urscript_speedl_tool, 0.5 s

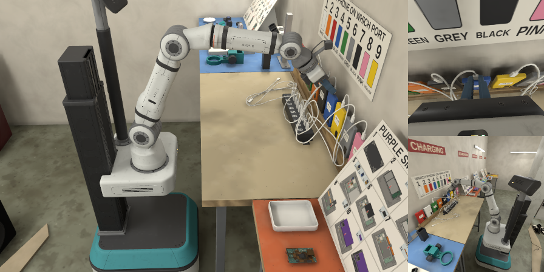R 429 592 1083, 71 70 0, 1 -1 -100, 11. Base. Camera 772, -1 59 81, 100 1 0

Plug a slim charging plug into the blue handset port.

speedl(in_tool([-0.012, -0.001, 0.011, 0.00, 0.01, 0.01]), a=5)
rq_move(255)
set_base([0.000, 0.000, 0.000])
